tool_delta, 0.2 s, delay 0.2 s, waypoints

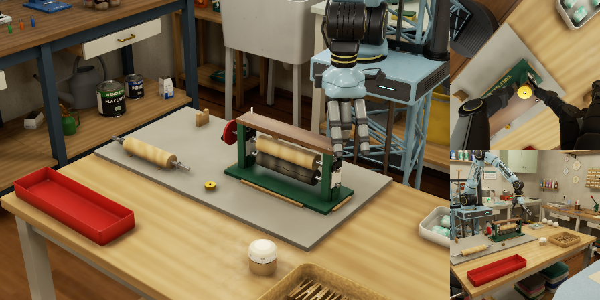R 259 736 1460, 0 100 0, 7 0 -100, 40, tips 0 -34 177, 30 124 157, 0 29 178, -30 123 159. Base. Camera 936, -1 47 88, 100 2 0

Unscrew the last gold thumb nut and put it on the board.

R498498502500500500488t500509499i500499501m500495500r500502498 B500500500
